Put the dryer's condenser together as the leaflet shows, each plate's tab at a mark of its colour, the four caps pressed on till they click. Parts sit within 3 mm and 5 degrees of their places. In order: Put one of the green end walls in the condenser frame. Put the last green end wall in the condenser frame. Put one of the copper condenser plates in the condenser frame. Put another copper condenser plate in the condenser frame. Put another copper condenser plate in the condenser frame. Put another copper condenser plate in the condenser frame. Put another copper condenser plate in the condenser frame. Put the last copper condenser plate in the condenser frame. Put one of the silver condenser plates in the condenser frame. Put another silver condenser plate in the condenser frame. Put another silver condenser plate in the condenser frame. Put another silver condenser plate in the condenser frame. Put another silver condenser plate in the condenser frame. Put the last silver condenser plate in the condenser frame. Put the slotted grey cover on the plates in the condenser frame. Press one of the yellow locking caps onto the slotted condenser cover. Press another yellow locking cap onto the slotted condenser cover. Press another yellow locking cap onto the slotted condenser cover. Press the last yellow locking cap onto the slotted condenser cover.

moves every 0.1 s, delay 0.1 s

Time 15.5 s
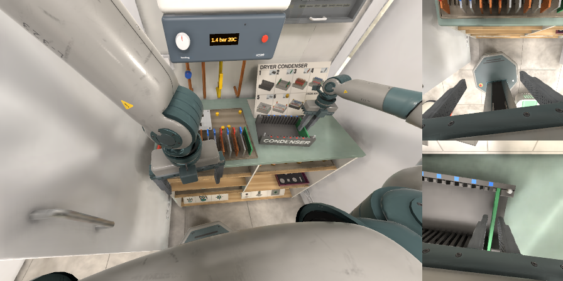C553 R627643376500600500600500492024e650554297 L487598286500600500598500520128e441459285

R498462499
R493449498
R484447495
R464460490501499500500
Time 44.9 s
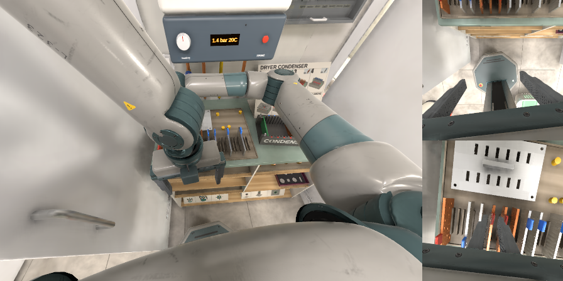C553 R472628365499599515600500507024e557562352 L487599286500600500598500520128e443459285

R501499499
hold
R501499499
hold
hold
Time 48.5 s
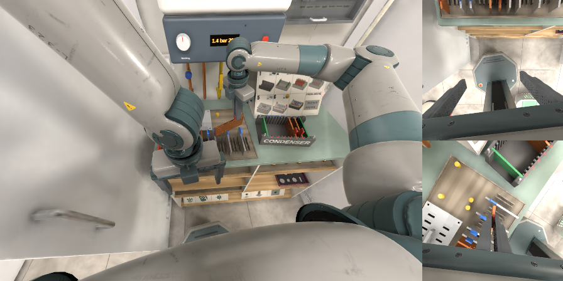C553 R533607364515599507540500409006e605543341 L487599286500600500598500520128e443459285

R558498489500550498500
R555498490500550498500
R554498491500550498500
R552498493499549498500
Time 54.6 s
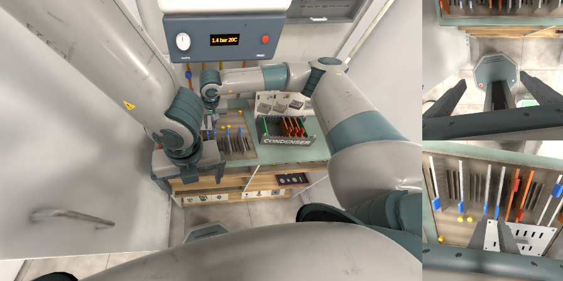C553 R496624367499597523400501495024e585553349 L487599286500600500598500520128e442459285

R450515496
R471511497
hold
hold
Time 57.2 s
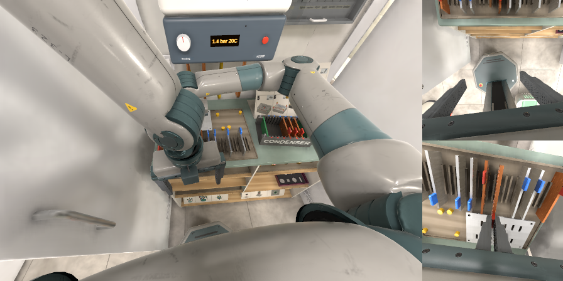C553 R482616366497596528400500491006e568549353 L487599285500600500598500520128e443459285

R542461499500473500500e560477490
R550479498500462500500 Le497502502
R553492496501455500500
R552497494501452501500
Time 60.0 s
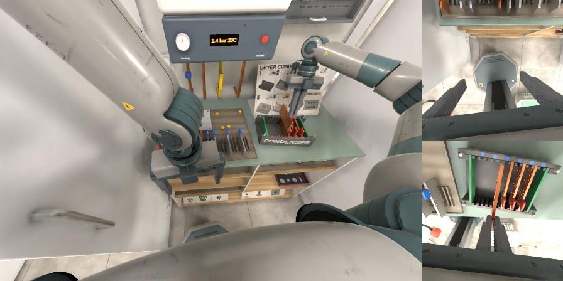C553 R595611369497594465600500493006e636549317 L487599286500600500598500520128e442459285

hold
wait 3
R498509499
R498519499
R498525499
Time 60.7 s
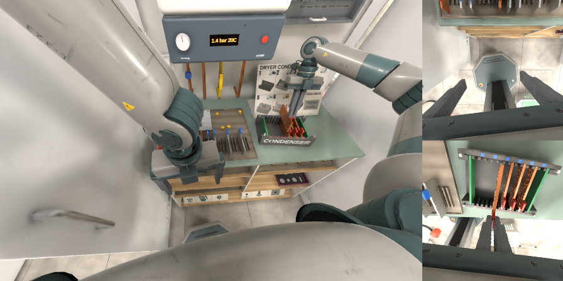C553 R595613369498594465600500493006e636550317 L487599286500600500598500520128e442459285

R499523499
R500516501
R500512502502501500500
R499515500505501500500
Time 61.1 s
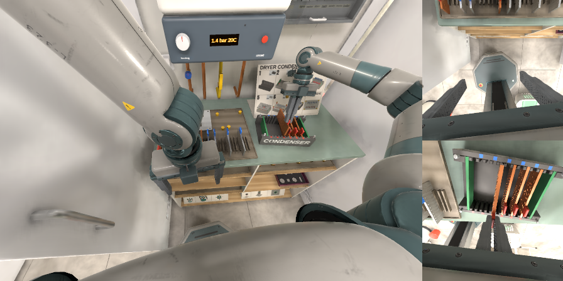C553 R595620369498594465600500492006e635552318 L487599286500600500598500520128e442459285

R499522496508500500500
R499530495
R499535496505500500500
R499531498
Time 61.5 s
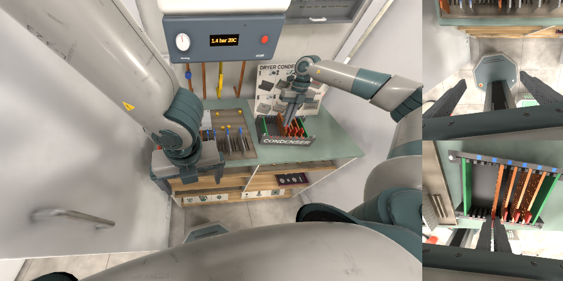C553 R595628369498596471600500492006e638554315 L487599286500600500598500520128e442459285

R499524498
hold
R499505498
hold
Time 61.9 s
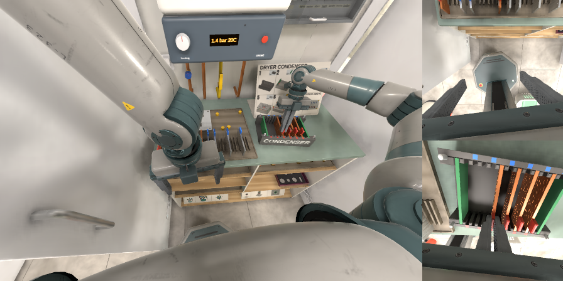C553 R595636368498596472600500492006e638557314 L487599286500600500598500520128e442459285

hold
hold
R499499499500500500518
hold
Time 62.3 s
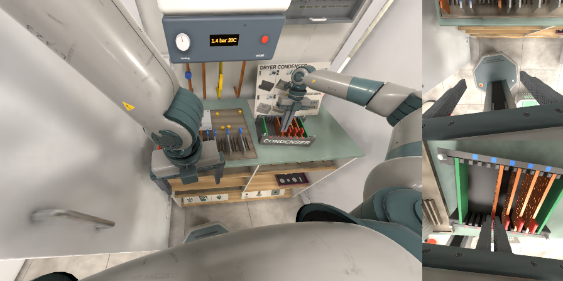C553 R595636369498596472600500492020e638557314 L487599286500600500598500520128e442459285

R499499499
hold
R499496499
R498480499
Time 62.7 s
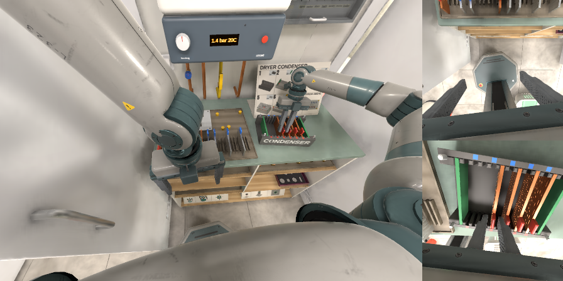C553 R594636369498596472600500492024e638557314 L487599286500600500598500520128e442459285

R493463497e501485501
R474460493502499500500
R451469487503499500500
R431483482504498500500
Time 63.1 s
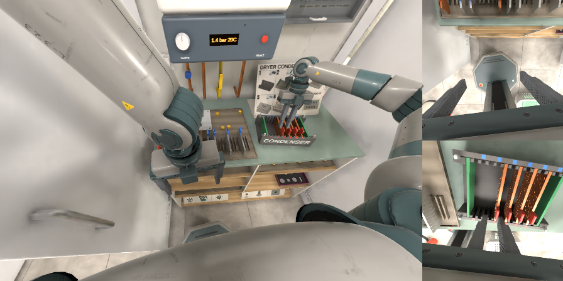C553 R587625367498597474600500493024e637553315 L487598286500600500598500520128e441459285

R421493480505497500500
R417497479506496500500
R416499479507496500500e465504532
R415500478507496500500e459504535
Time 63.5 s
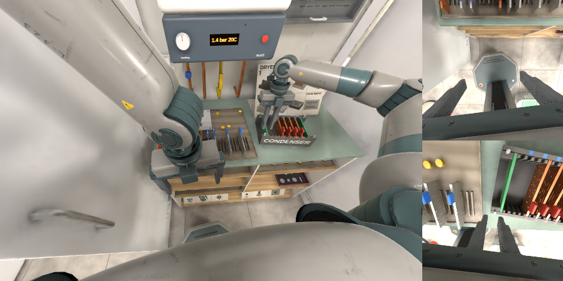C553 R561623362500598481600499497024e629554324 L487598286500600500598500520128e441459285

R415500479507496501500e454504536
R414499479507496501500
R415499479508496501500
R414499479507496501500
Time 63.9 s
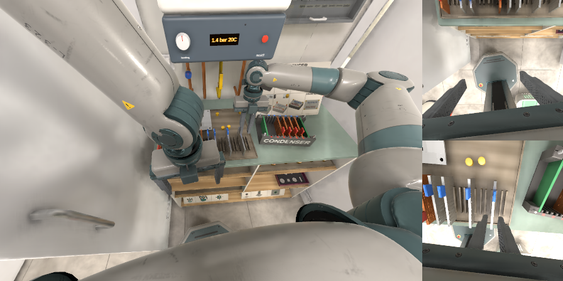C553 R533624356501599489600499501024e613556337 L487598286500600500598500520128e442459285

R415500479507496501500
R415500479507497501500e427505530
R418502479506497502500e425504525
R427508481505497502500
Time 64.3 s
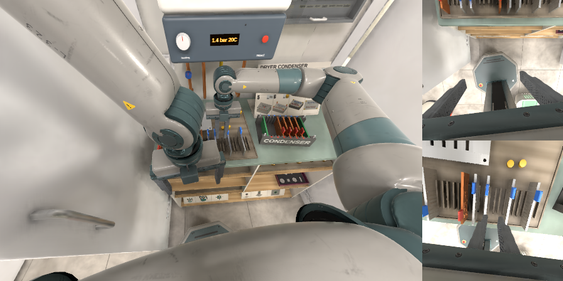C553 R506624350501600497600499505024e589557348 L487599286500600500598500520128e442459285

R441515484504498501500
R462514489
hold
hold
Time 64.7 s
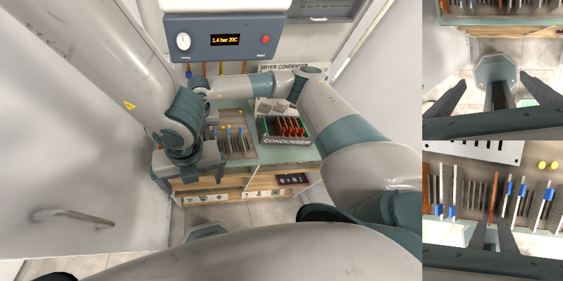C553 R491628346501600500600499507024e575560351 L487598286500600500598500520128e443459285

R499500498500500501500
hold
hold
R500509499
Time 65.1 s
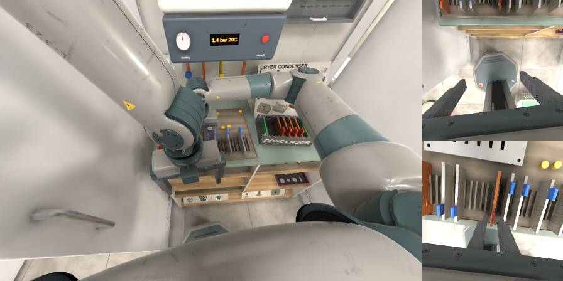C553 R490628346500600500600500507024e574560351 L487598286500600500598500520128e442459285

R500518499
R501522499
R500519499
R500512499
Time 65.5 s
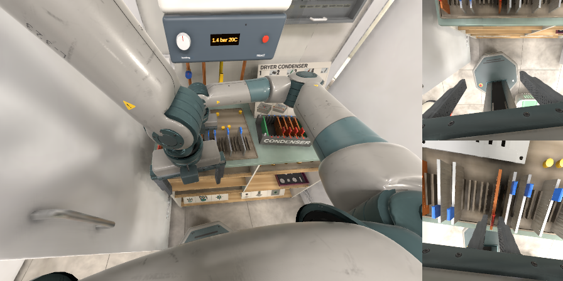C553 R490634346500600500600500507024e575563350 L487598286500600500598500520128e442459285

hold
hold
hold
R500499499500500500476
hold
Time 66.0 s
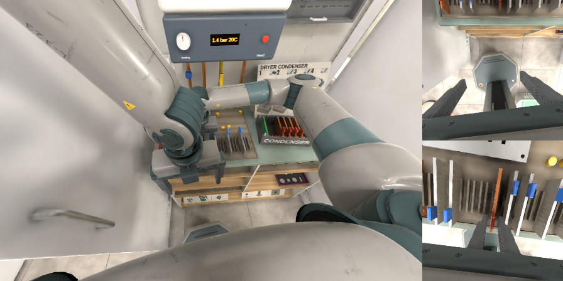C553 R490636346500600500600500507024e575565350 L487598286500600500598500520128e442459285

hold
hold
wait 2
R499483499
R499465499
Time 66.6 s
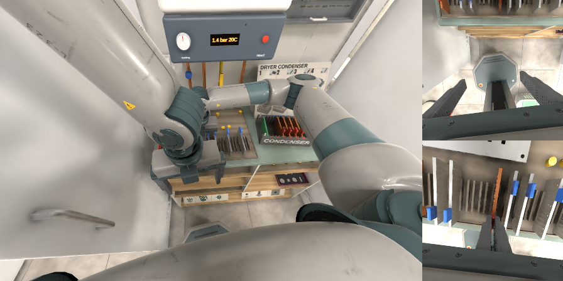C553 R490636346500600500600500507006e575565350 L487598286500600500598500520128e442459285

R499443499
R503432500
R517433503
R536443508
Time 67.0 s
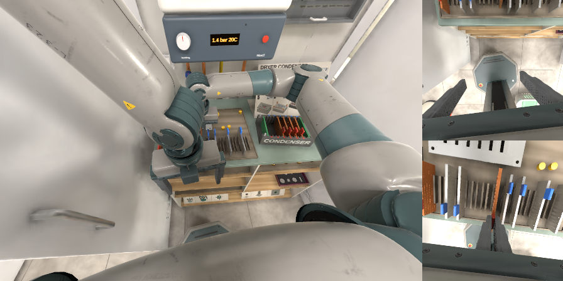C553 R490622346500600500600500507006e575557351 L487598286500600500598500520128e442459285

R556463513499502500500
R570480517498503500500
R578492519498504499500e572495475
R580496520498504499500e571497470
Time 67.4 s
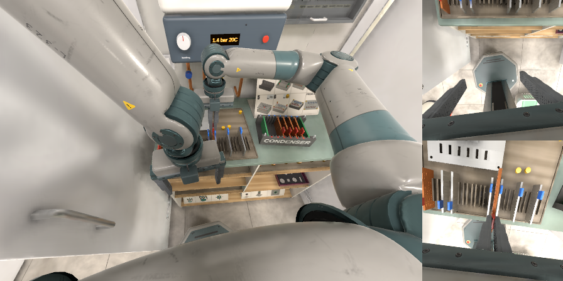C553 R509607351499600499600501505006e597548346 L487598286500600500598500520128e442459285

R580498520498504499500e569497466
R580498520498504499500
R580498520498504499500
R581498520498504499500
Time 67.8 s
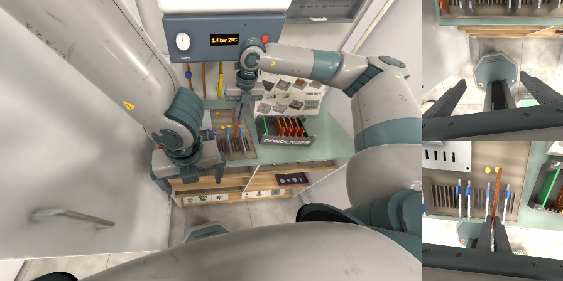C553 R532607357499600497600501501006e614548336 L487599286500600500598500520128e442459285

R581498520498504499500
R581498521498504499500
R580499520498504499500e538498463
R577501519499504499500e532498466
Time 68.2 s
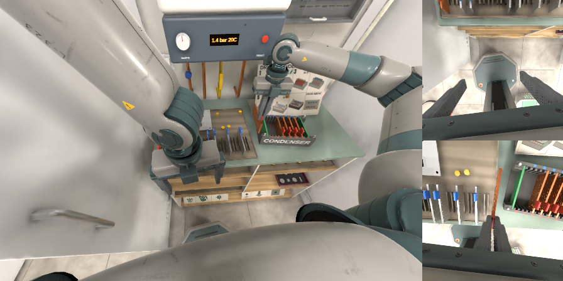C553 R563606364499600493600501496006e634548319 L487599286500600500598500520128e442459285

R567509516e525500472
R553517513500502499500
R533516507
R516509503
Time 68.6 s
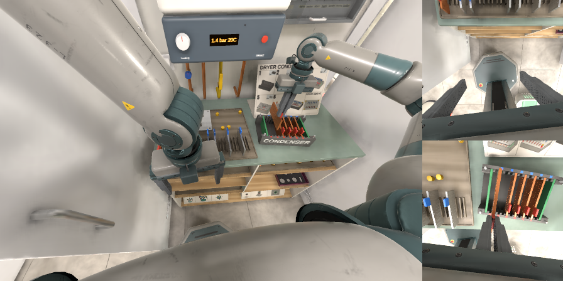C553 R584610370499600492600501492006e641548311 L487598286500600500598500520128e441459285

hold
hold
hold
hold
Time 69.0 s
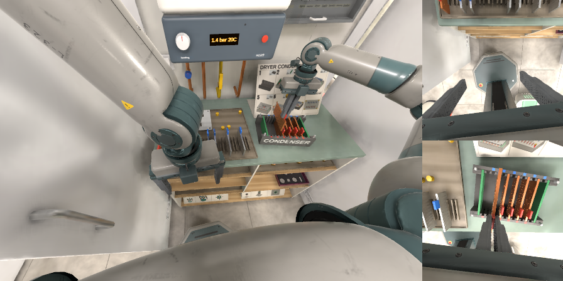C553 R587611370499600492600500492006e642548310 L487598286500600500598500520128e441459285

R499509499
R499519499
R499524499
R499522499
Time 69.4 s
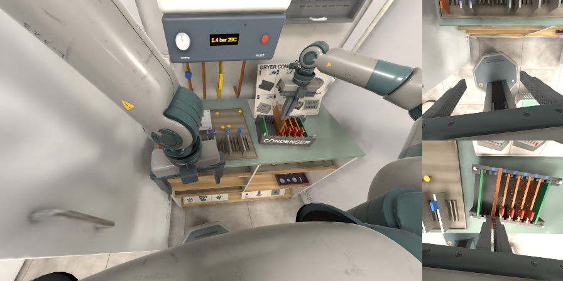C553 R587616370499600492600500492006e641550310 L487598286500600500598500520128e441459285

R499516501
R500512502501500500500
R500515500505500500500
R499522496508500500500
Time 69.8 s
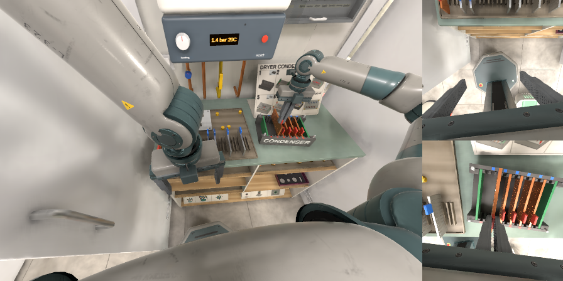C553 R587622371499600493600500492006e642552310 L487598286500600500598500520128e441459285

R499530495508500499500
R499534496
R499531498
R499524499
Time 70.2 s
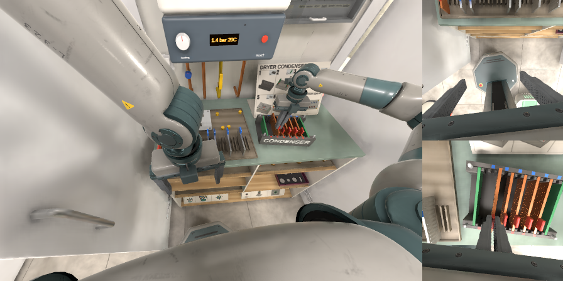C553 R587633370500600499600500492006e643555308 L487598286500600500598500520128e441459285

R499513499
hold
hold
hold
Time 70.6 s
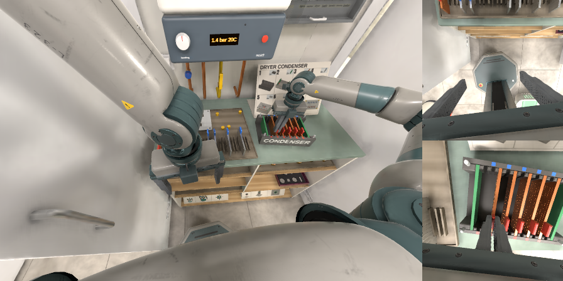C553 R587636370500600500600500492006e643556308 L487598286500600500598500520128e441459285

hold
R499499498500500500518
hold
hold
hold
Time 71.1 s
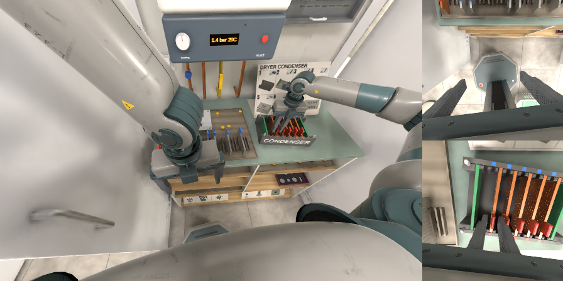C553 R587636370500600500600500492024e643556308 L487598286500600500598500520128e441459285

R499488499
R498470499
R485460497e497487506
R463464491500499500500e488490517
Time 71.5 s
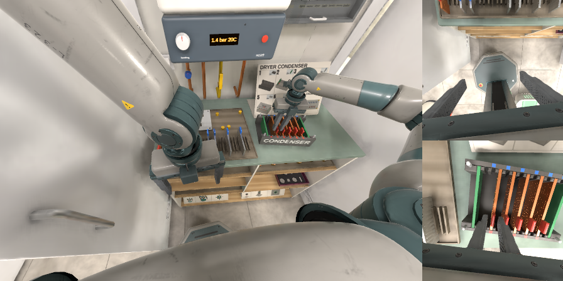C553 R586630370500600500600500492024e643554308 L487598286500600500598500520128e441459285

R440476487e476497530
R424488484500498500500e468502538
R417494483500498500500
R415497482500497500500
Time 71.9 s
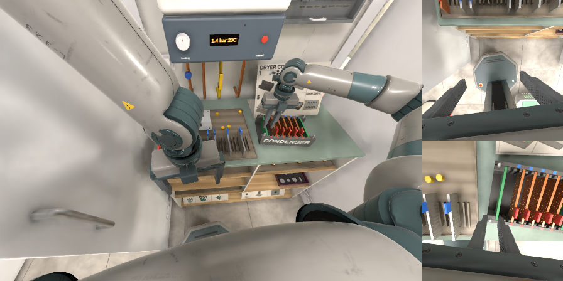C553 R567624367500600500600500494024e637554315 L487599286500600500598500520128e441459285

R415498480
R415499480500497500500
R414499480500497501500
R414499481500497501500e431505541
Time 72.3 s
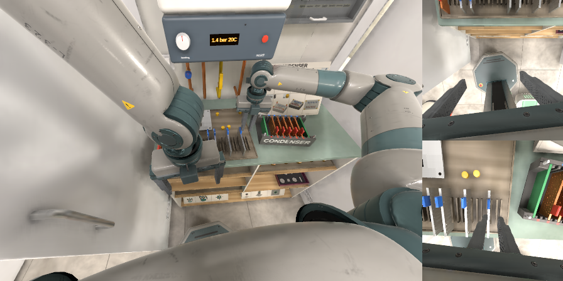C553 R539624361501600500600499496024e621556331 L487598286500600500598500520128e442459285

R414499481500497501500
R414499481500497501500
R414499481500497501500
R414499481500497501500
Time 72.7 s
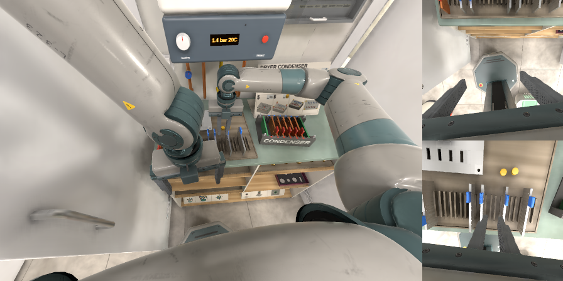C553 R511624356500600500600500500024e598558344 L487599286500600500598500520128e442459285

R414499481
R414499481500497500500
R414498481
R414498481501497501500
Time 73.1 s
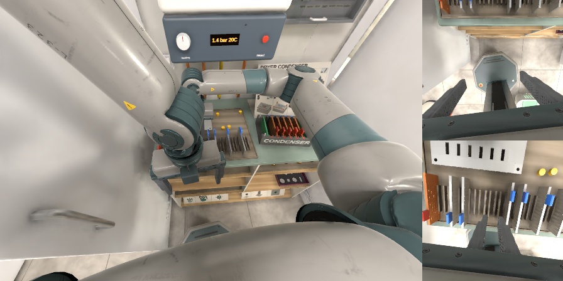C553 R479624350501600499600499503024e563560352 L487599286500600500598500520128e442459285

R415499481501497501500
R415499481
R422504483
R433513485501499501500
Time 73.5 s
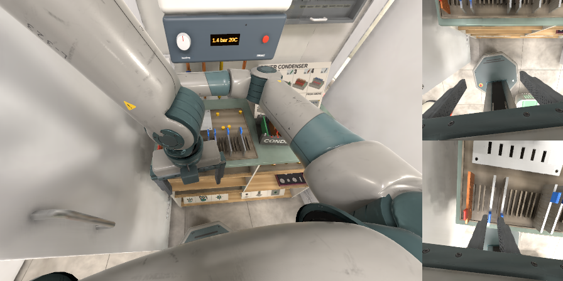C553 R452624345501600500600499506024e536560351 L487599286500600500598500520128e443459285

R453516489
R474512494
hold
hold
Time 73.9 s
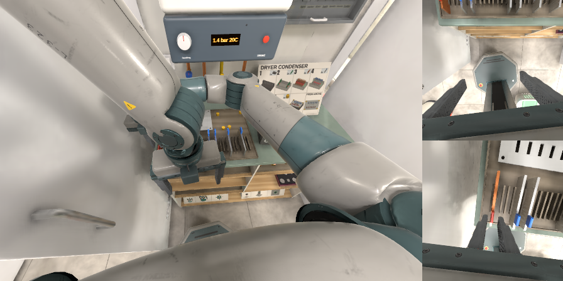C553 R440628343500600500600500506024e524561347 L487599286500600500598500520128e443459285

R500500499
hold
R500501499
R501509499500499500500
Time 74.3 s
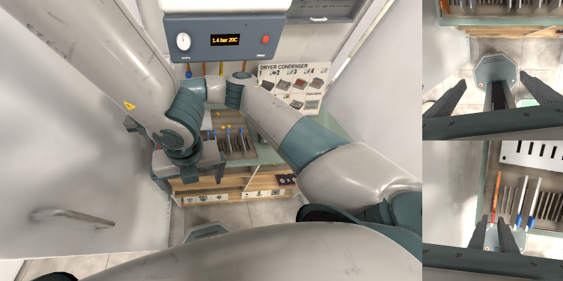C553 R439629343500600500600500506024e524562347 L487599286500600500598500520128e443459285

R502518499
R502522499
R502520500
R501512500
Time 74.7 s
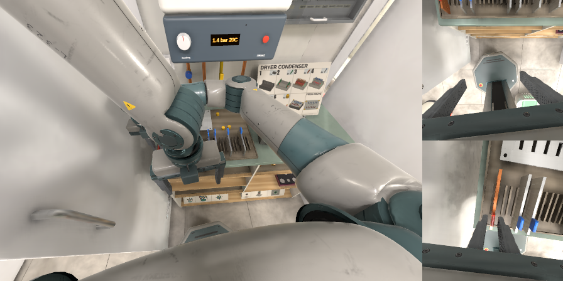C553 R440635343500600500600500507024e524565347 L487599286500600500598500520128e443459285

hold
hold
hold
R500500499500500500476
hold
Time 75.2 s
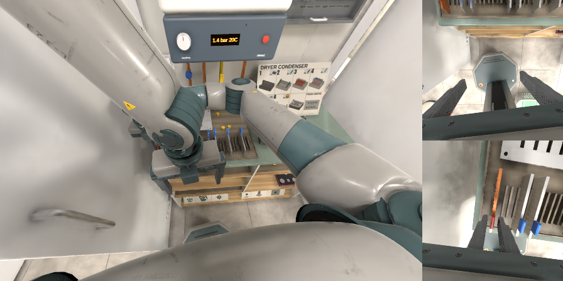C553 R440637343500600500600500507024e524566347 L487599286500600500598500520128e443459285

hold
hold
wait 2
R501483499
R501465499
